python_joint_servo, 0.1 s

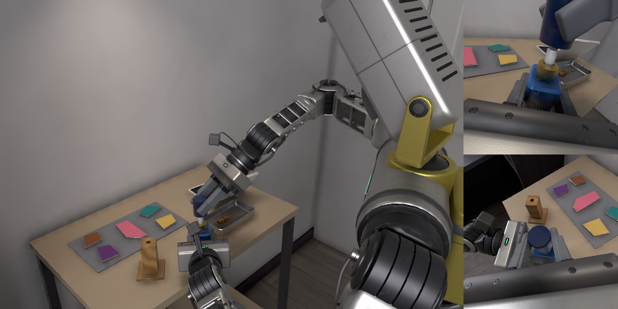R joints 96 43 -99 120 -119 41 41, 464 -15 133, 47 59 -65, 78 -63 0, 32. L joints 16 23 -37 107 61 -29 149, 470 -26 42, 53 -83 -17, -84 -54 0, 40. Torso joints 311. Base. Camera 76 648 627, 38 -82 -43, -91 -42 0
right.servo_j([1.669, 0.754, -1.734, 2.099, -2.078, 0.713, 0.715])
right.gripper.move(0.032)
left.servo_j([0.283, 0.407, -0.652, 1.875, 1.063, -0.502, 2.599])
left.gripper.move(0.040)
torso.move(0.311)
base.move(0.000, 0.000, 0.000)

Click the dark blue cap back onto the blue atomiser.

right.servo_j([1.655, 0.754, -1.736, 2.098, -2.096, 0.709, 0.720])
right.gripper.move(0.023)
left.servo_j([0.283, 0.407, -0.651, 1.876, 1.061, -0.504, 2.601])
left.gripper.move(0.030)
